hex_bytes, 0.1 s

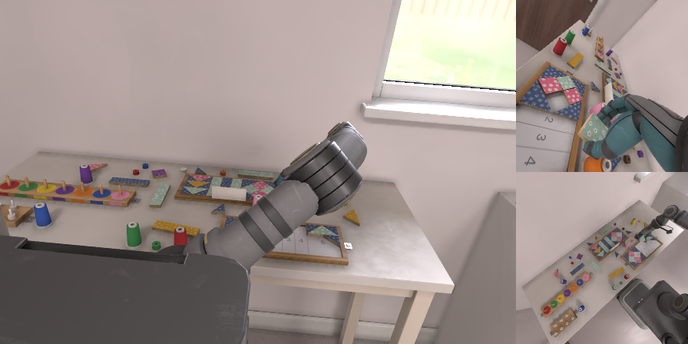R 117 473 784, 0 100 0, -86 0 51, 39, tips 13 13 104, 20 65 105, 6 65 105. Base. Camera 567, 3 46 89, 100 -7 0

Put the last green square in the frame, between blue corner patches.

83C8257FF7FE7FA721B17800800800800800800800800800800800800
